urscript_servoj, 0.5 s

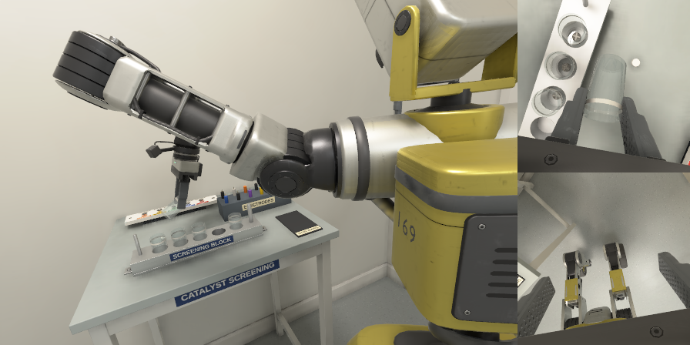R joints 136 33 -105 97 -51 97 -119, 384 -126 279, 0 0 -100, 0 -100 0, 110. L joints 25 128 -40 116 -76 80 133, 221 533 121, -19 24 -95, 77 64 0, 35. Torso joints 350. Base. Camera -318 195 346, 94 19 -27, 17 -98 -11
servoj([2.3772, 0.5739, -1.8288, 1.6884, -0.8868, 1.7007, -2.0702]) # right
rq_move(0) # right
servoj([0.4431, 2.2308, -0.7002, 2.0325, -1.3281, 1.4035, 2.3277]) # left
rq_move(174) # left
set_torso([0.350])
set_base([0.000, 0.000, 0.0000])

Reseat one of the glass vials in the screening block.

servoj([0.7436, 2.2989, -0.8944, 2.0673, -1.0655, 1.2952, 2.1940]) # left
rq_move(192) # left
set_base([0.000, 0.000, -0.0002])
